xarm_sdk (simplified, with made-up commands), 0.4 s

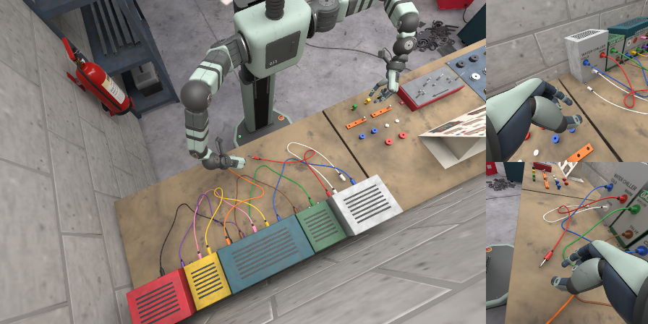R 357 -318 114, -46 19 -87, 63 76 -17, 12, tips 13 22 105, 13 57 105, 6 36 62, -8 34 56. L 415 291 252, -5 -59 -81, -100 9 -1, 12, tips 12 -22 104, 13 -57 105, 6 -36 62, -8 -34 55. Base. Camera 745 -391 1092, -35 8 -93, 41 91 -8
right.set_servo_cartesian([356.6, -318.3, 113.5, -169.1, -27.7, 135.0])
right.set_gripper_position(131)
right.move_thumb(13.1, 21.6, 104.7)
right.move_index(12.9, 57.1, 105.2)
right.move_middle(5.7, 36.0, 62.0)
right.move_ring(-8.3, 33.6, 55.5)
left.set_servo_cartesian([414.9, 290.7, 251.5, -179.6, -36.1, -95.3])
left.set_gripper_position(129)
left.move_thumb(12.2, -21.8, 104.4)
left.move_index(12.7, -56.9, 105.3)
left.move_middle(5.6, -36.4, 61.8)
left.move_ring(-8.2, -33.8, 55.1)
base.move(0.0, 0.0, 0.0)

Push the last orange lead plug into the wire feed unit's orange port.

right.set_servo_cartesian([296.9, -379.6, 77.6, -178.1, -26.3, 173.2])
right.move_thumb(13.0, 21.7, 104.7)
right.move_index(12.9, 57.6, 105.4)
right.move_middle(5.6, 36.1, 61.8)
right.move_ring(-8.3, 33.6, 55.6)
left.set_servo_cartesian([415.0, 290.8, 251.4, -179.7, -36.1, -95.3])
left.set_gripper_position(131)
left.move_thumb(12.0, -21.5, 104.4)
left.move_index(12.6, -56.6, 105.3)
left.move_middle(5.6, -36.5, 62.0)
left.move_ring(-8.4, -34.3, 54.7)
base.move(0.2, 0.0, 0.0)
